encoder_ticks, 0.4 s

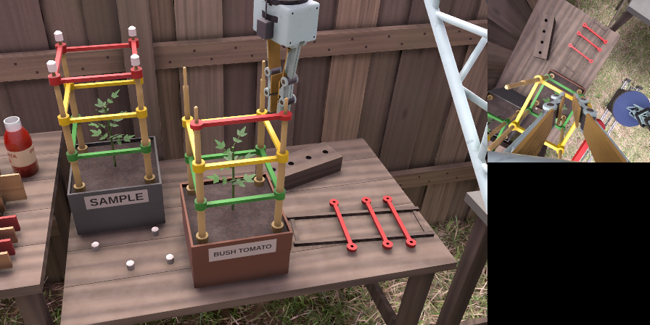R joints 57 44 76 1 60 69, 530 -762 451, 0 1 -100, -80 59 1, 21. Torso joints 166. Base. Camera 289 210 1000, 26 -77 -58, -95 -33 1
2695,2553,2912,2054,2734,2836,21,166,0,0,2048

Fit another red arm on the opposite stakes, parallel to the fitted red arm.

2743,2601,2934,2048,2658,2611,21,166,0,0,2048
